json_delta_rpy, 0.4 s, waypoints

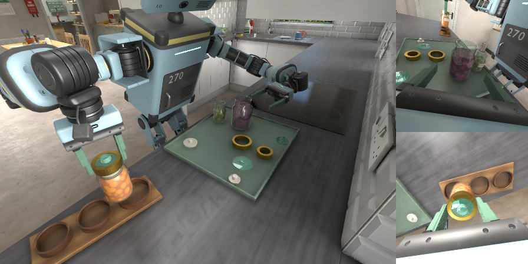R 373 -550 1083, 1 1 -100, -22 -98 -1, 64. L 477 102 1012, -44 -86 -27, -89 45 1, 110. Base. Camera 742 -659 1381, -53 63 -57, 78 63 -2

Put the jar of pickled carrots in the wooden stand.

{"right": {"position": {"x": -14.2, "y": -56.8, "z": 1.9}, "rotation": {"roll": -0.2, "pitch": -0.2, "yaw": 8.3}, "grip": 0.49}, "left": {"position": {"x": -0.2, "y": 0.3, "z": 0.0}}}
